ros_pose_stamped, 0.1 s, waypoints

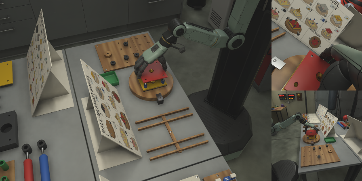R 486 -228 82, 2 2 -100, 87 -49 1, 115, tips 19 -11 147, 28 132 144, 6 130 146, -16 131 143. Base. Camera 1275 382 1071, -49 -45 -75, -67 75 -2
pose: {position: {x: 0.4861, y: -0.2281, z: 0.0823}, orientation: {x: -0.864, y: -0.503, z: -0.014, w: 0.002}}
gripper: {position: 0.1152}
thumb: {thumb_x: 0.0188, thumb_y: -0.0110, thumb_z: 0.1468}
index: {index_x: 0.0278, index_y: 0.1325, index_z: 0.1438}
middle: {middle_x: 0.0056, middle_y: 0.1301, middle_z: 0.1460}
ring: {ring_x: -0.0162, ring_y: 0.1315, ring_z: 0.1427}
base: {forward: 0.0000, left: 0.0000, turn_left: 0.000}

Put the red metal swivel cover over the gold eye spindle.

pose: {position: {x: 0.4861, y: -0.2281, z: 0.0744}, orientation: {x: -0.866, y: -0.500, z: -0.015, w: 0.007}}
gripper: {position: 0.1088}
thumb: {thumb_x: 0.0157, thumb_y: 0.0173, thumb_z: 0.1489}
index: {index_x: 0.0279, index_y: 0.1110, index_z: 0.1490}
middle: {middle_x: 0.0055, middle_y: 0.1218, middle_z: 0.1474}
ring: {ring_x: -0.0155, ring_y: 0.1235, ring_z: 0.1452}
base: {forward: 0.0000, left: 0.0000, turn_left: 0.001}
